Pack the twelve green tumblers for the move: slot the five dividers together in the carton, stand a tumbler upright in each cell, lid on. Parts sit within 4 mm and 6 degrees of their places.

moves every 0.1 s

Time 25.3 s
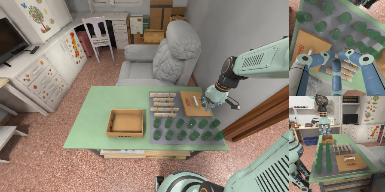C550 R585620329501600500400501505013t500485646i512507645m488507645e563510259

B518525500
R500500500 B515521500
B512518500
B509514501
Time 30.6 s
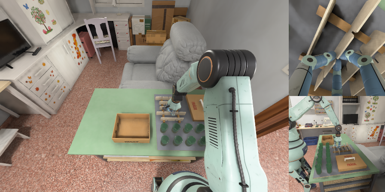C550 R553679356500600499501501600006t500490647i510506647m490506647e553544308

Rt500500499i495497500m500499500
Ri495496499
Rt500503499i498498499m502498499
Rt500509497i492494495m510494495
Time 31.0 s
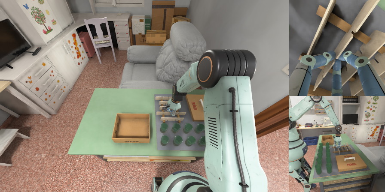C550 R553679356500600500501500600004t500489647i507505647m491506647e553544308

Rt500514493i486491489m516490490
Rt500517490i482488485m518488487
R500499500t500516491i483488486m516489488
R500493500i483488487
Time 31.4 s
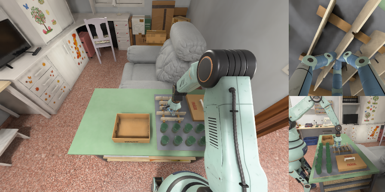C550 R553678356500600499501501600000t500491646i505505646m494505646e553544308

R500485500i484488488
R500472500
R498460500
R492456497
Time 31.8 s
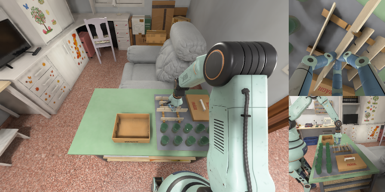C550 R553667356500600500501500600000t500491646i505505646m494505646e553536302

R483460494
R468473490
R455487486
R450496484
